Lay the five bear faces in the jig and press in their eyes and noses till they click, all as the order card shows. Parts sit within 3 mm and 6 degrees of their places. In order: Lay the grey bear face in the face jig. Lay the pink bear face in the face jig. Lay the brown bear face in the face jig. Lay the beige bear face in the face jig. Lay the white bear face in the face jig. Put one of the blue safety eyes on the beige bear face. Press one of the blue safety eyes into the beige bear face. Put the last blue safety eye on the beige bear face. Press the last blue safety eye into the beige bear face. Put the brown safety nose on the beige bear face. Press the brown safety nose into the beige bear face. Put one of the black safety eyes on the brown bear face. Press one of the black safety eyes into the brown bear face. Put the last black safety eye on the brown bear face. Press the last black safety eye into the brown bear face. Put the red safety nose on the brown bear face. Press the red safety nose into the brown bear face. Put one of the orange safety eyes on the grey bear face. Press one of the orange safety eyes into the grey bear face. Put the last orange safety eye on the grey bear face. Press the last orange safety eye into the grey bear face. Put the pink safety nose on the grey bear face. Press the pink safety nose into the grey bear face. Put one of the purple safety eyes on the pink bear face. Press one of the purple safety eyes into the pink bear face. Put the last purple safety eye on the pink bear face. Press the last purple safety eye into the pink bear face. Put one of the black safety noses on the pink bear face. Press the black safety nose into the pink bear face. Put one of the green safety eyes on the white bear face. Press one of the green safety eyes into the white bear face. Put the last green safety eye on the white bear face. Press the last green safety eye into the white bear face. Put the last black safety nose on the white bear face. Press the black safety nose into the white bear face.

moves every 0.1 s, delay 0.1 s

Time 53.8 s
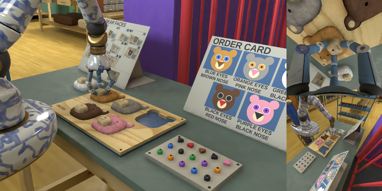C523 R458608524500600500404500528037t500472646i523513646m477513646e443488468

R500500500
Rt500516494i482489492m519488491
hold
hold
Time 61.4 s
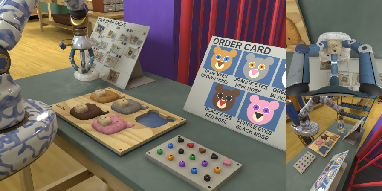C523 R437596559500600500477500597036t500473646i525515646m482511645e426495487

R534492457
R535497456
R535499455
R535500454499499500500
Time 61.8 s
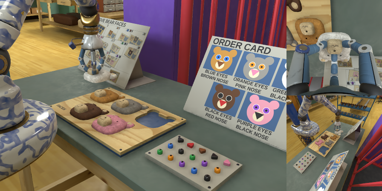C523 R452594541500600501477499597036t500473646i525515646m482511645e432487475

R535500454i477485488m520488489
R535499455
R535499455
R534500456
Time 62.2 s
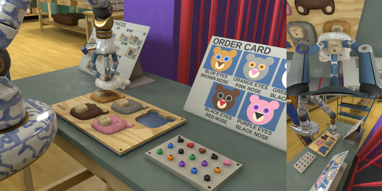C523 R467594521500600501476499597036t500473646i525515646m482511645e436482464

R534500456
R535500455
R534500456
R535500455
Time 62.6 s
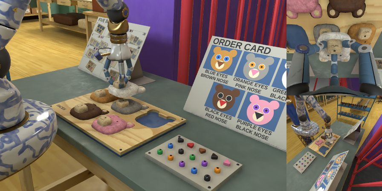C523 R481594505500600501476499597036t500473646i525515646m482511645e439481457

R535499455
R534500455499499500500
R534502456
R530510462
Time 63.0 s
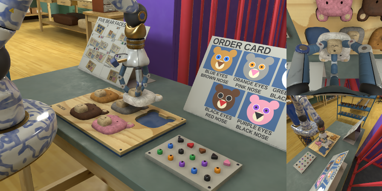C523 R498594484499600500475500597036t500473646i525515646m482511645e446481447

R523522470t500519492i477484488m520489490
R514525482
R506521493
R500512499
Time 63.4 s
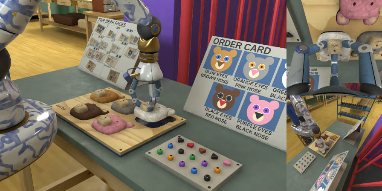C523 R505603475499600500475500597036t500473646i526514646m482511646e453486446

hold
hold
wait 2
R501500500
R502501501
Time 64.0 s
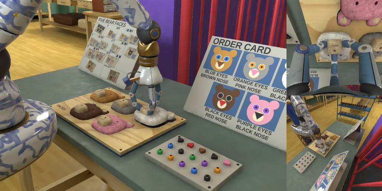C523 R505604475500600500476500597036t500473646i526514646m482511646e453486446

R503503502
R502504501
R501505500
R500505500
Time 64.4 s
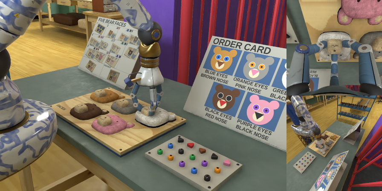C523 R506606476500600500476500597036t500473646i526514646m482511646e454487447

R500505500
R500506500
R500506500
R499505500m518488490
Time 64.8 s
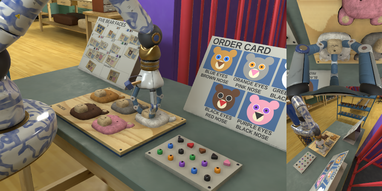C523 R506608476500600500476500597036t500473646i526514646m482511646e456488447

R499504500
R500499500
hold
R500500500
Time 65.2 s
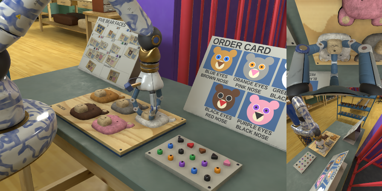C523 R506609476500600500476500597036t500473646i525514646m482511646e456489447

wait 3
Rt500517492i479486489m517490491
Rt500508497i490493496m508495496
Rt500499500i500500501m500500501
Rt500499500i501500500m499500500
Rt500499500i501501500m499501500
R500500500t500499499i501501499m498501499
Rt500497500i503502500m497502500
Rt500489500i509505500m487508500
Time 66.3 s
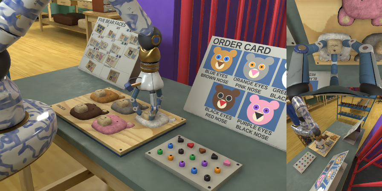C523 R506609476500600500476500597041t500470646i528516646m479512646e456489447

Rt500491501i507504500
Rt500495501i503502500m491505500
Rm496502500
R500499500
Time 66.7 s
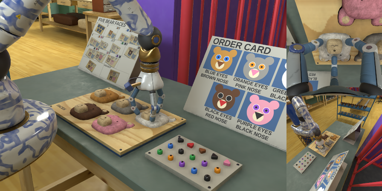C523 R506609476500600500476500597062t500461646i534520646m468519646e456489447

hold
R500497500
R500495500
R500487500
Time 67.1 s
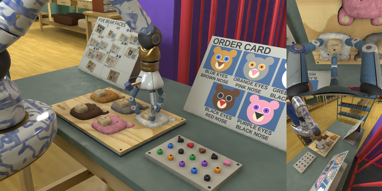C523 R506608476500600500476500597062t500461647i534520646m467519646e455488447

R500477500
R500474500
R499477499
R500485500
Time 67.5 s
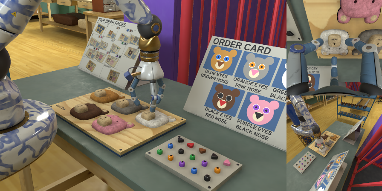C523 R506598476500600500476500597062t500461647i534520646m467519646e451484445

R501493500500501500500
hold
hold
R502501494500510500500t500501500m501500500
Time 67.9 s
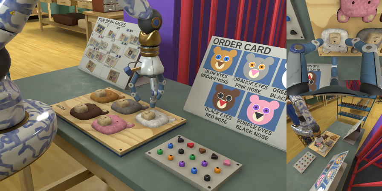C523 R506597476500600500476500597062t500461647i534520646m467519646e450483445

R506501485500520500500t500507500i495497500m505497500
R512500470501528500500t500512500i490494500m510494500
R517500457501533500500t500512500i490494500m510494500
R522501445500537500500t500512500i490494500m510494500
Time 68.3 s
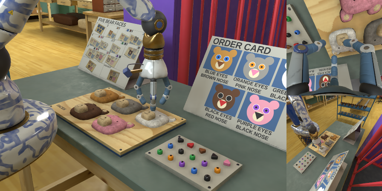C523 R510597467500600501508499600046t500470647i528516646m473516646e450483443

R526501437499540500500t500511500i490494500m510494500
R527501434500542500500t500505500i492495500m504498500
R526501434500542500500t500504500i496498500m504497500
R527501433499541500500t500502499i498499499m502499499
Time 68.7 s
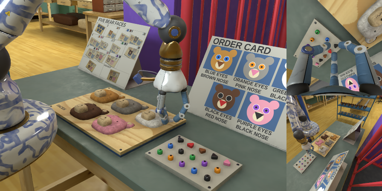C523 R523597437499600501570500572023t500481647i517509646m482510647e457487435

R526501436499539499500t500506497i495497497m507496497
R523502442500536499500t500501500i499500500m501499500
R519504452500531499500t500503499i496498499m504498499
R513508469499523500500t500505498i493496497m507496497
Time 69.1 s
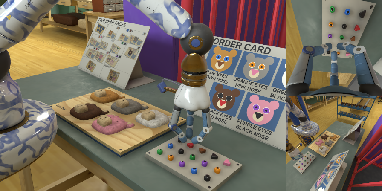C523 R532598415499600501595500531016t500485646i514508645m486508645e463493430

R506510485499515500500t500498501i501500501m499501501
R502507495499507499500
Ri505503503
Rm498501501
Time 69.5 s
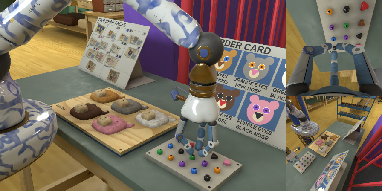C523 R535601408500600500599500513017t500483646i514508646m486508646e468498427

hold
R500500500
R500503500
R499507500
R498515500
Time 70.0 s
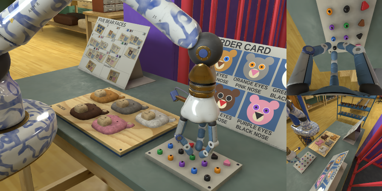C523 R535602408500600500599500513019t500483647i515509647m485509646e468498427

R498521500
R499523500
R499523500
R499517500
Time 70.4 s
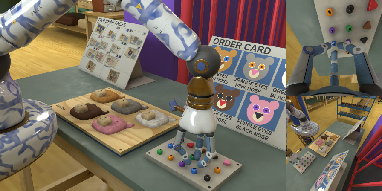C523 R535610408500600500599500513019t500483647i515509647m485509646e470501427

R499510500
R500504500
hold
hold
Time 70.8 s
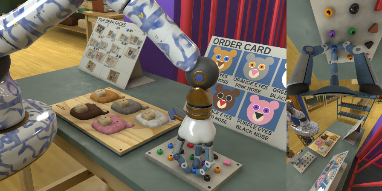C523 R534615408500600500599500513019t500483647i515509646m485509646e472503427

Rt500505500i496498500m504498500
hold
R500501500t500505500i496498500m504497500
Rt500501499i499499499m501499499
Rt500506496i492495495m508495495
Rt500512494i485491491m515491491
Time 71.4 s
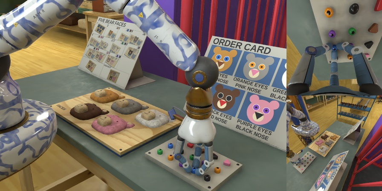C523 R534615408500600500599500513013t500486647i513507647m487507647e472503427

Rt500515492i482490488m518489488
Ri482490489
R500499500
R500498500
R500496500i483491490
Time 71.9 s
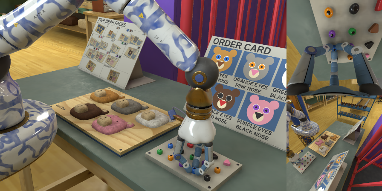C523 R534615408500600500599500513009t500488646i511506645m489507646e472503427

R500494500
R500492500
R500490500
R498488504
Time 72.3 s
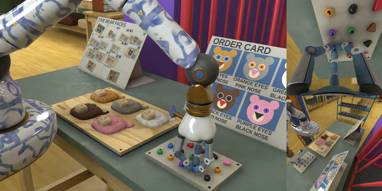C523 R534613408500600500599500513009t500488646i511506646m489506646e471502427

R494486511
R487487523
R479490537
R474493547
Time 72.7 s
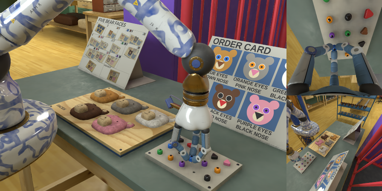C523 R532607413500600500599500513009t500488646i511506646m489506646e467497430

R472494552
R471495553
R470495553
R470495552
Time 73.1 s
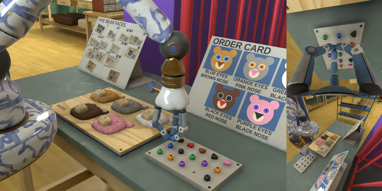C523 R519605434500600499599500513009t500488646i511506646m489506646e458488440

R471495553501500501500
R471496553
R470496553
R470495553
